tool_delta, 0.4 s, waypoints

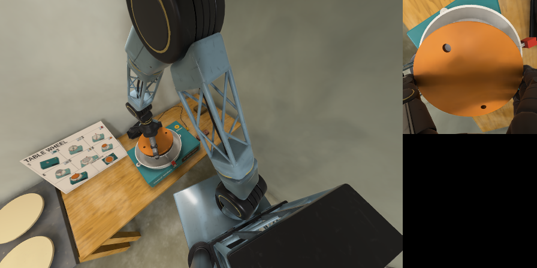R -276 692 452, 1 100 -1, -25 1 97, 152, tips 0 -117 158, 30 110 166, 0 113 164, -30 110 165. Camera 1627, 0 81 59, 100 0 0

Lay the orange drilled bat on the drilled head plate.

R500500500499500500500t500516511i500491505m500480511r500499500
